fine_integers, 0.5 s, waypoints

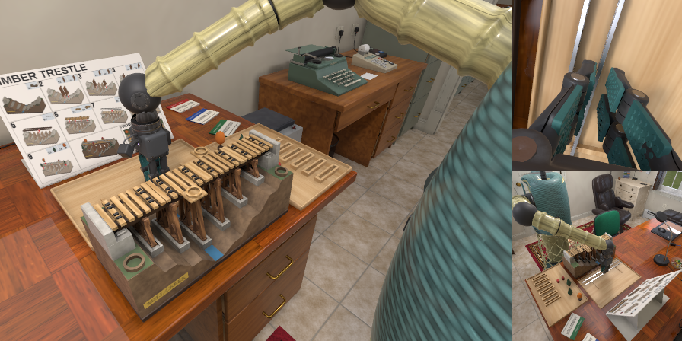R 741 170 55, 0 0 -100, 98 18 0, 14. Base. Camera 111 330 525, 64 -50 -58, -59 -81 4
74083,16957,5462,20139,24096,12,1390,0,0,0

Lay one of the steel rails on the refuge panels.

74013,16965,3339,20115,24080,64,1390,7,4,2
